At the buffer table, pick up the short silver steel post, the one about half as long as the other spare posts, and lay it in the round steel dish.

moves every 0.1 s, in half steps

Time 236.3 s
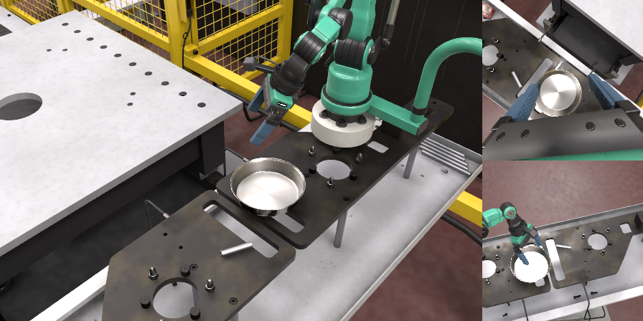C541 R504637429454588510497487599076

R500500500500500500462
R498508486497496503500
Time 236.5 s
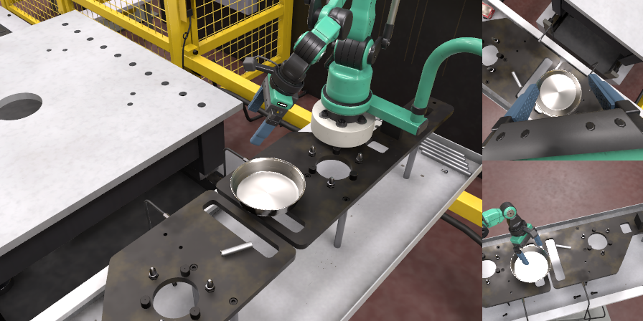C541 R504637429454588510497488599076

R497520463495490507500
R494534436490480516500
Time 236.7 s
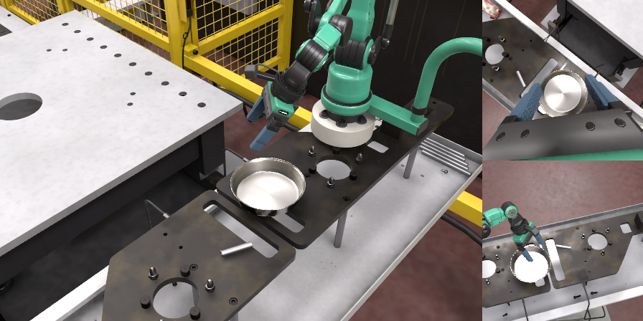C541 R504639425452587507494489599066

R493546416486470526500
R495556409481464533500
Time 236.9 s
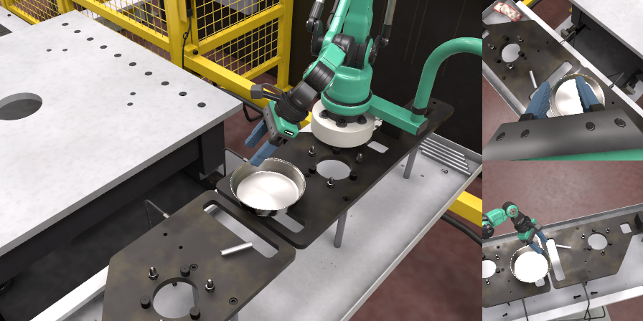C541 R503646414441581494482494598038

R496562408479464534500
R496568413484470527500
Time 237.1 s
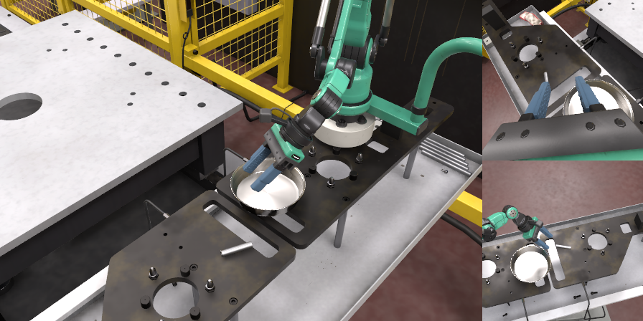C541 R502651407435574484472497596038

R494576420490480519500
R488578438495490510500
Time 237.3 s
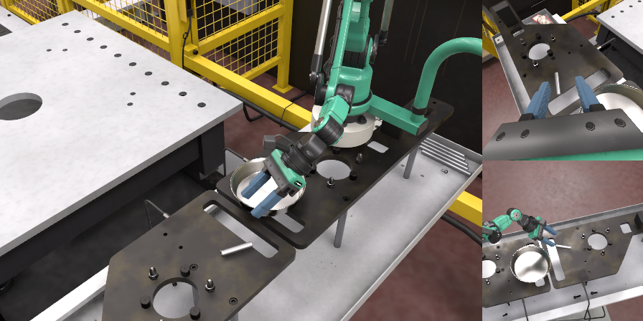C541 R501658399431568476465498594038

R483570459497498503500
R483548478
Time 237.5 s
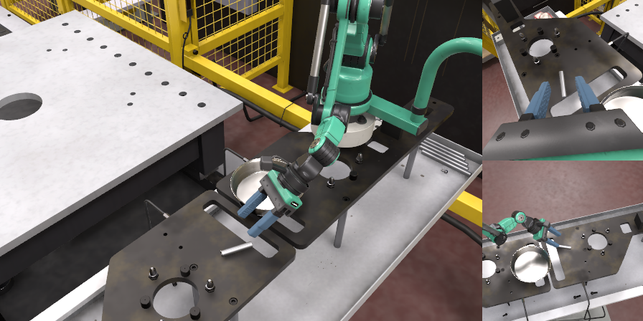C541 R499667393430567474464499593038

R488528489497502500500
R495512497
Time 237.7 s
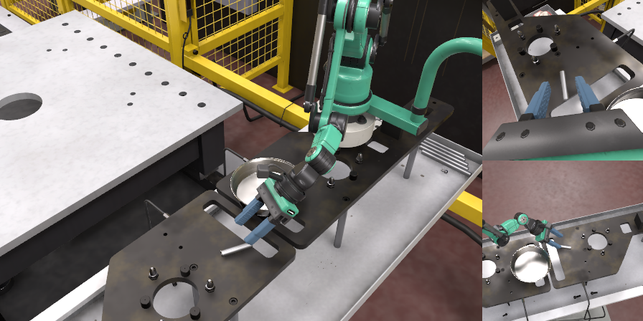C541 R498670393430566474465500594038

hold
hold
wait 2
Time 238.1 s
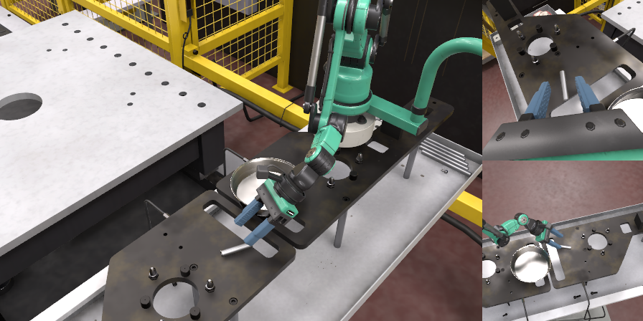C541 R498670392430567474465500594038

R490516495501500502500
R482532492501500504500
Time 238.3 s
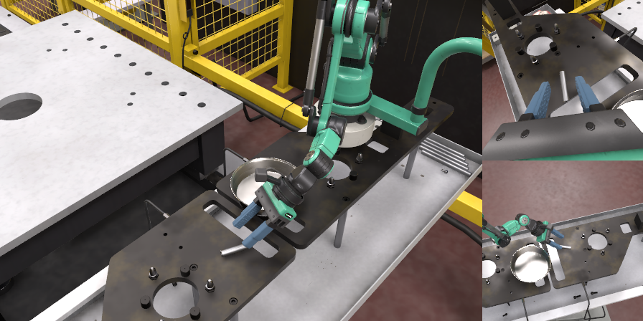C541 R497672392429566474465499594038

R479538492
R481532493498500501500
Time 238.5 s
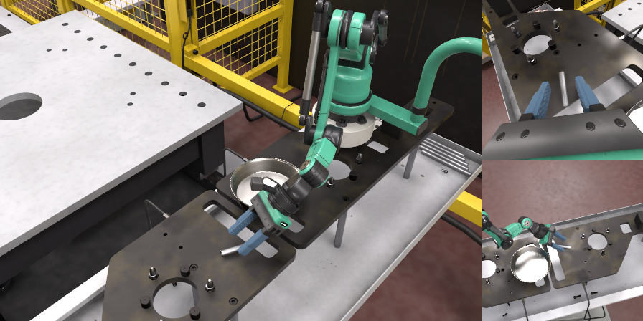C541 R495676391429565474465499594038

R485524495497502500500
R490516495
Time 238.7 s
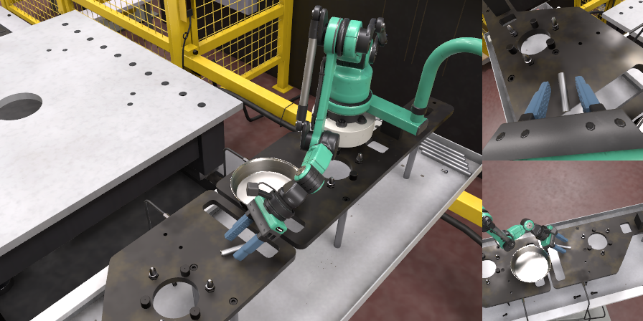C541 R493678390429565474466500594038

hold
hold
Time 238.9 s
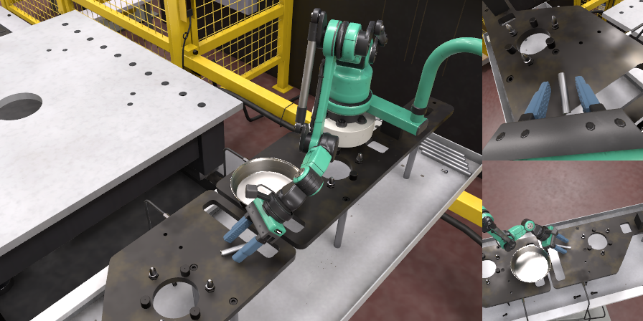C541 R493679390429565474466500594038

hold
R500500500500500500462
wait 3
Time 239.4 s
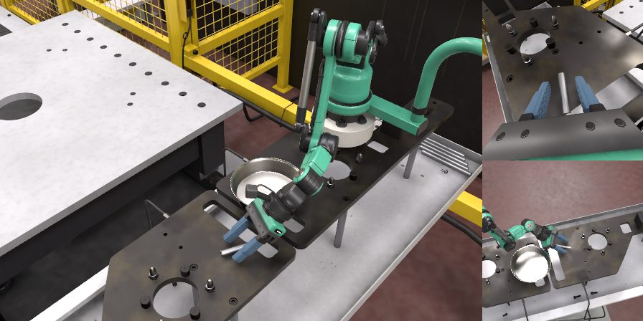C541 R493679390429565474466500594038

hold
hold
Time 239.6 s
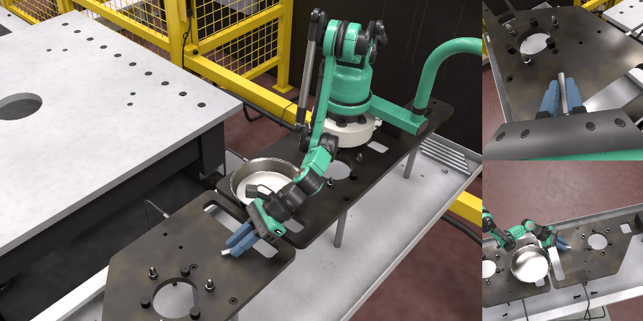C541 R493679390429565474466500594011

hold
hold
R501492502
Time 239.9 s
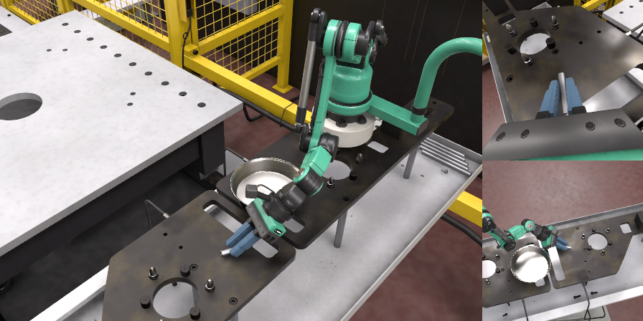C541 R493679390429565474466500594011

R501474502
R502456509500512497500
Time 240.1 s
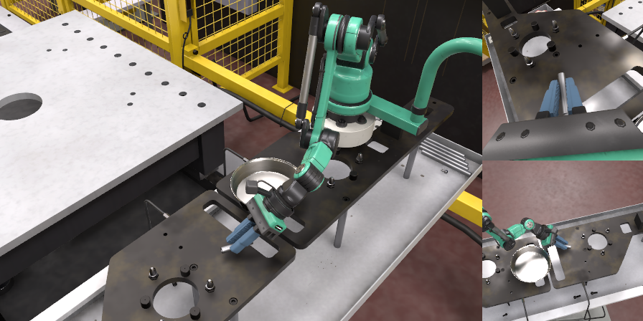C541 R493676390429565474466500594011

R504444520502528493500
R509446535502544490500
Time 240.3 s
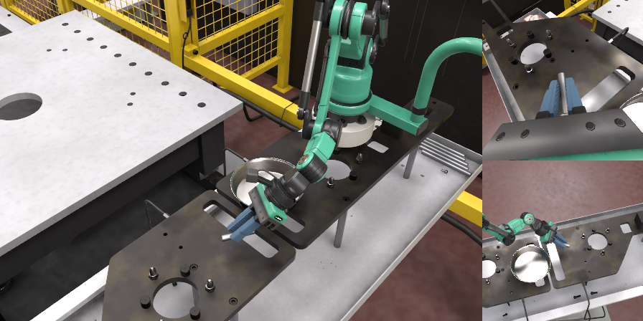C541 R494669393428568484478500598011

R514458549502554490500
R516472555503560492500
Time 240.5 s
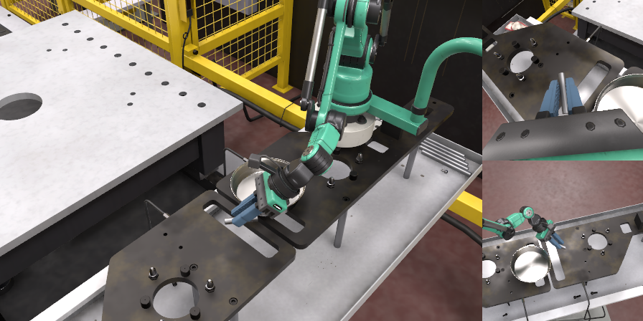C541 R495665399429570499499500600011

R518484554505560496500
R518490556504562499500
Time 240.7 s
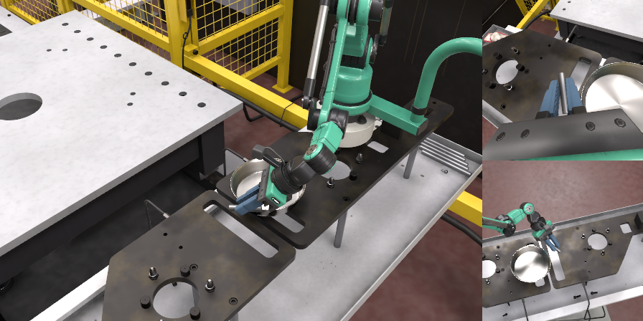C541 R497664405432571517522498598011

R519496558504564502500
R522500561504562505500
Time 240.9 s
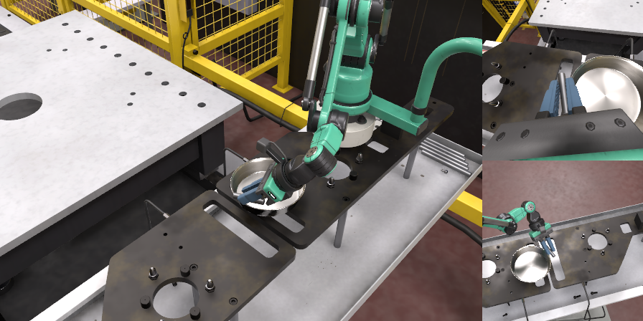C541 R499663411437570533543497590011

R525500568504564510500
R527502573502556511500
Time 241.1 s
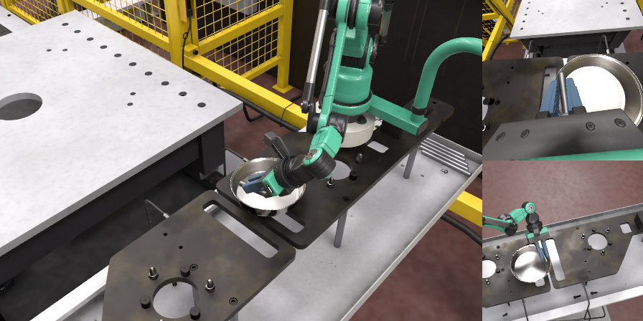C541 R502663418443567547563499578011

R525506571502538509500
R523508562502520506500
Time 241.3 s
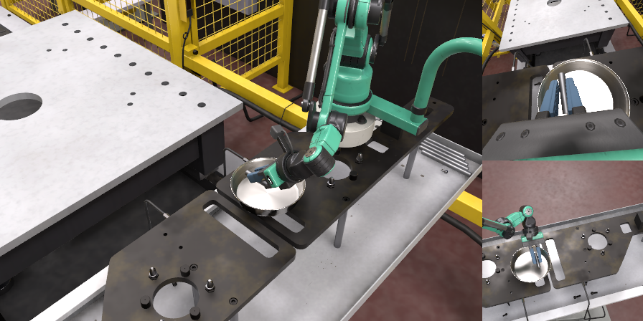C541 R505664426447565554571500570011

R516508545
R510506526500502500500
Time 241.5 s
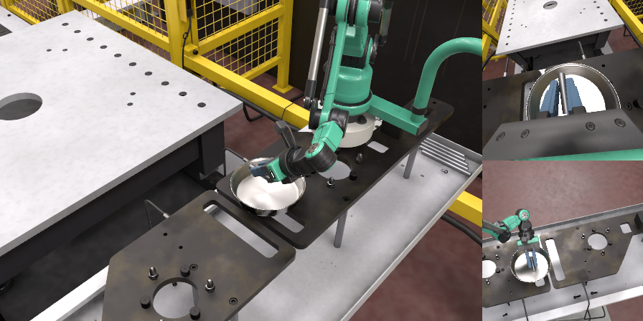C541 R506665430447565555572500569011

hold
R501500502
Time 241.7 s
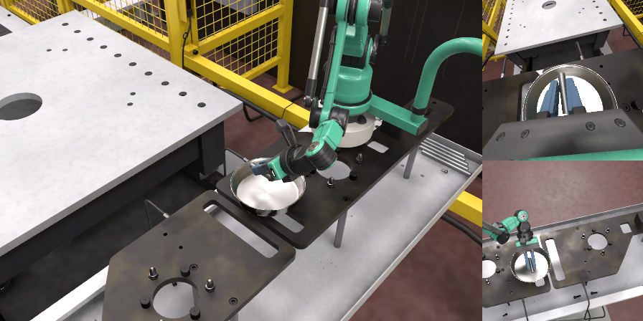C541 R507665431448565555573500569011

R500500500
hold
R500510500
R500528500
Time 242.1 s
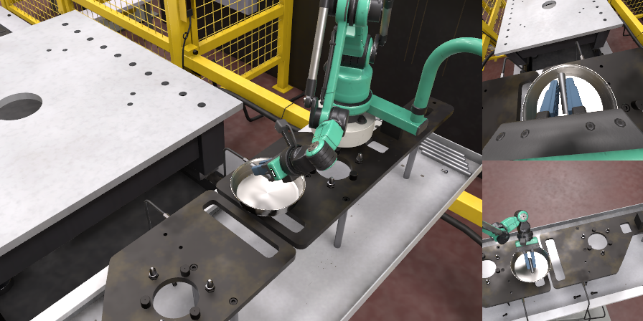C541 R507666431447565555573500569011

R500540500
R500542500
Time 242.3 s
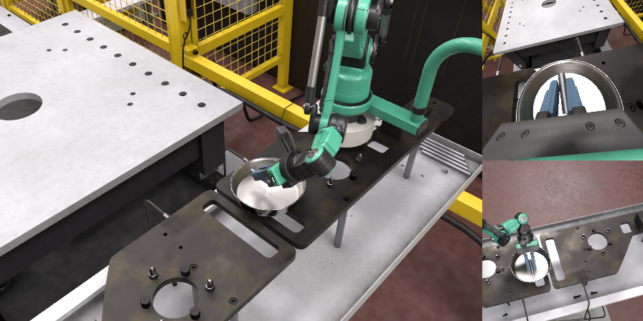C541 R507669431447565555573500569011

R500534500
R500522500
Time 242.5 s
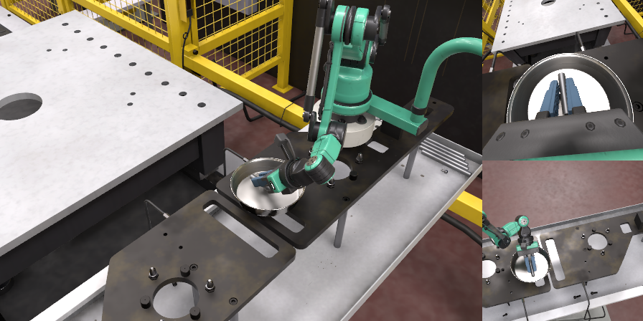C541 R507674431447565555572500569011

R500512500
hold
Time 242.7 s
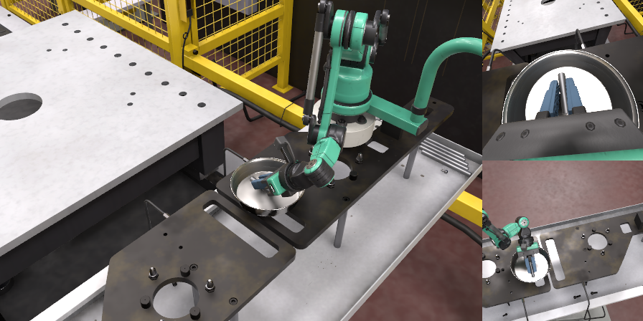C541 R507675431447565555573500569011

hold
R500500500500500500500
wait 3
R500500500500500500529
hold
hold
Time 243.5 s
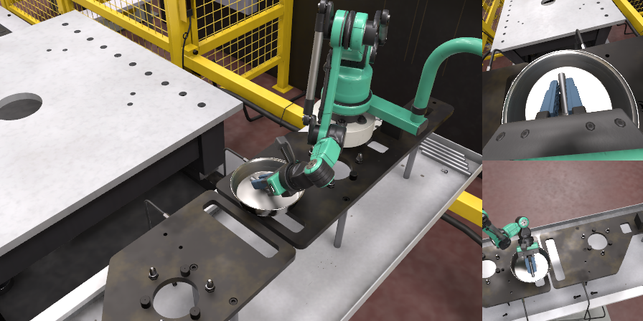C541 R507675431447565555573500569011

hold
hold
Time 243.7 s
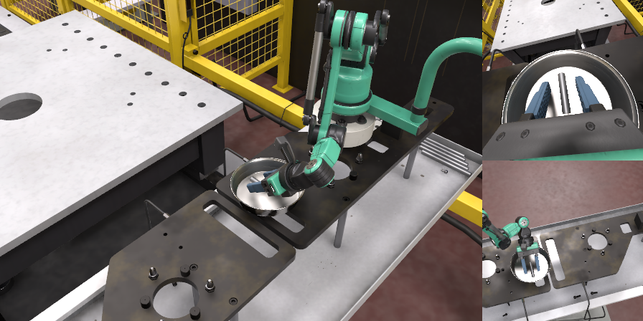C541 R507675431447565555573500569040

hold
R500498500
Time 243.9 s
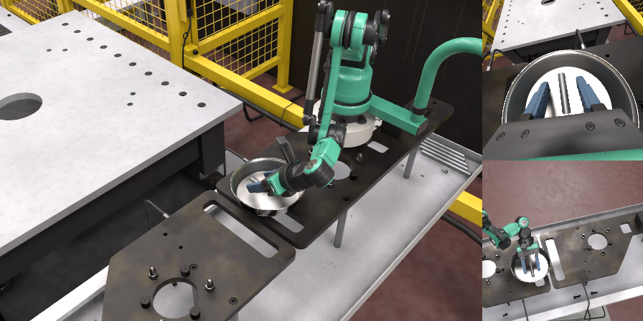C541 R507675431447565555573500569040

R500484500
R500464500
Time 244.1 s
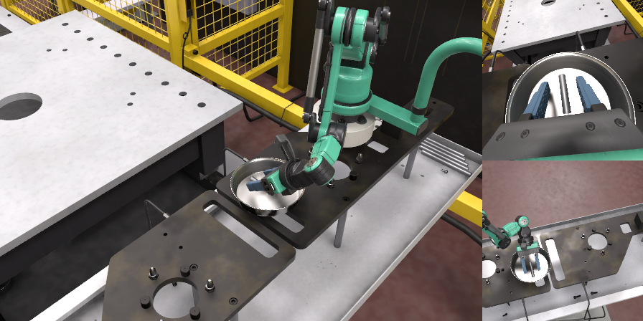C541 R507674431447565555573500569040

R500438500496494498500
R501420502489488499500
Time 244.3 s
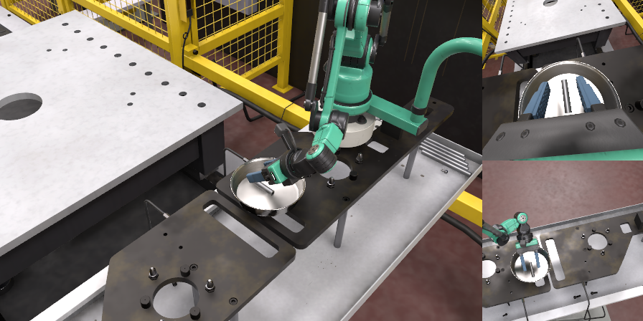C541 R507666431446566552571501571040

R501422502480478502500
R501438502469470504500
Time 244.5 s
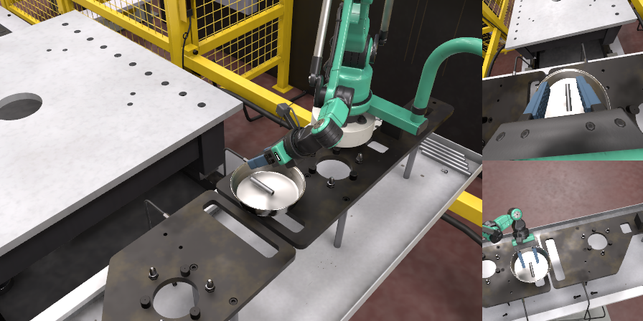C541 R507658431442570541564508576040

R501452502461466505500
R501458502460468506500
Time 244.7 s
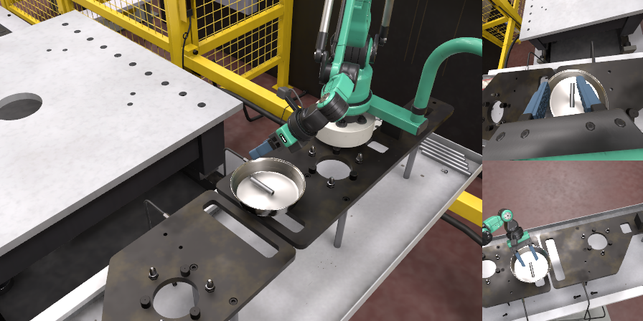C541 R507653431436574523554521581040

R501460502460470506500
R501462502459476504500
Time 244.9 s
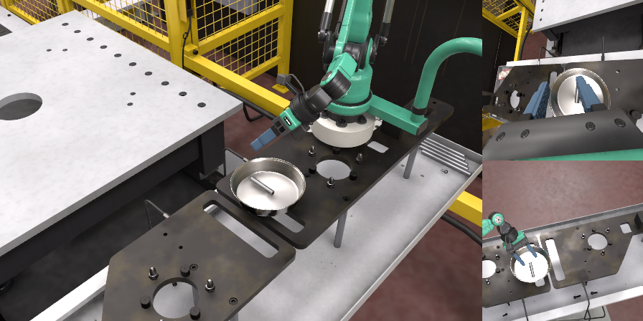C541 R507650431434575510547531583040

R503464503461480505500
R503462503464486505500
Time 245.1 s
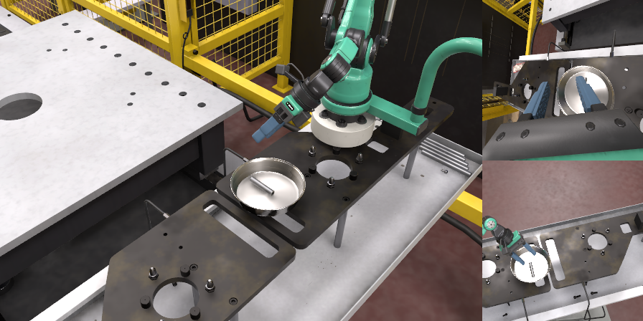C541 R507645431433573490539546580040

R503466503473490503500
R503482503486496499500
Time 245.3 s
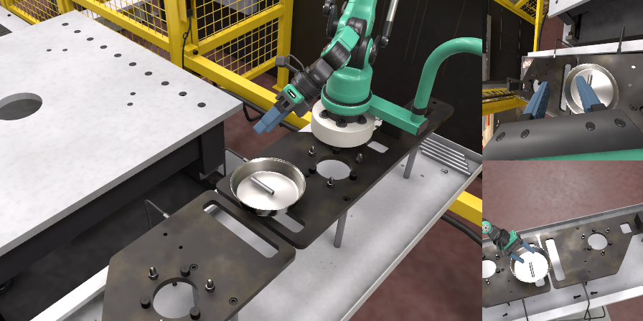C541 R508641431433572482537553576040

hold
hold
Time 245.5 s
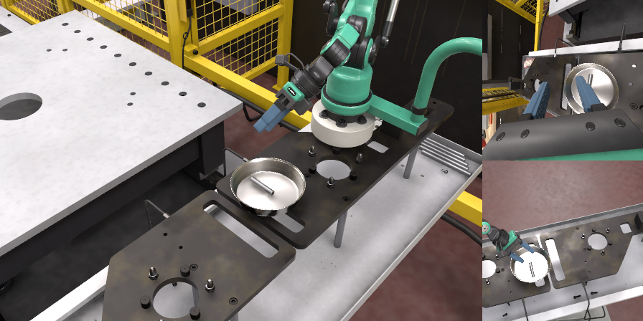C541 R508641431433572482537554576040

hold
hold
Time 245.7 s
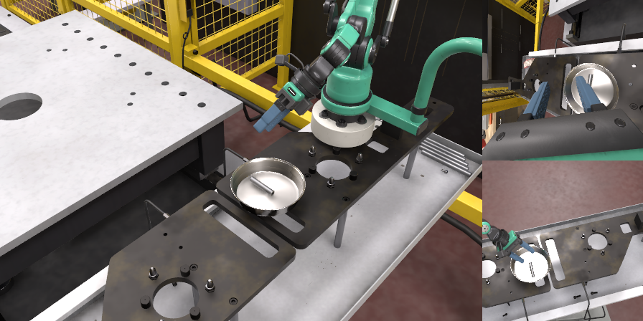C541 R508641431433572482537554576040

hold
hold
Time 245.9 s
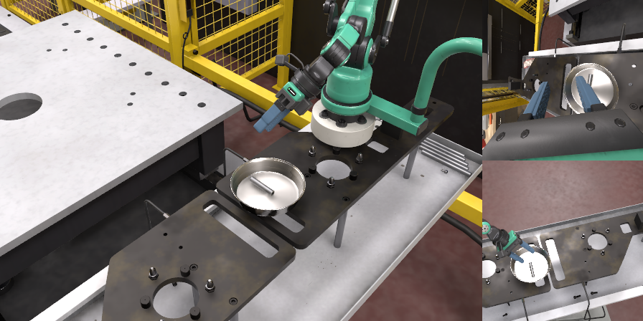C541 R508641431433572482537553576040

hold
hold
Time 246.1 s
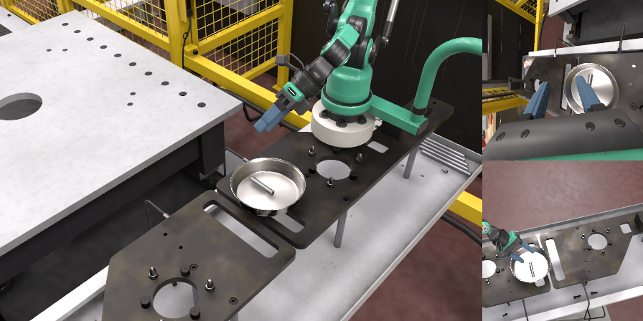C541 R508641431433572482537553576040

done
